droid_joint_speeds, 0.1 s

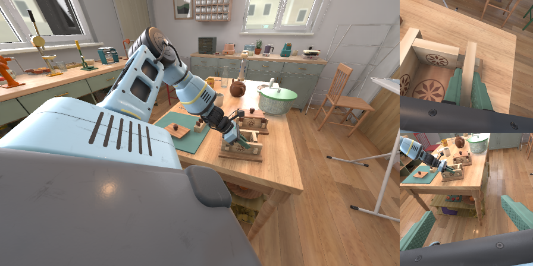R joints 75 65 -1 139 -69 66 0, 378 -185 355, 38 84 -40, 92 -40 3, 110. L joints -3 123 -12 103 -122 -21 42, 541 451 66, 67 -40 -63, -51 -86 0, 16. Torso joints 325. Base. Head 69 37. Camera 171 81 490, 28 75 -60, 94 -35 0

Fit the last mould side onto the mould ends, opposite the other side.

[0.00, 0.00, 0.00, 0.00, 0.00, 0.00, 0.00, 0.00, -0.10, 0.06, -0.01, -0.15, -0.03, -0.14, 0.08, 1.00, 0.000, 0.000, 0.000, 0.00, 0.00, 0.00]
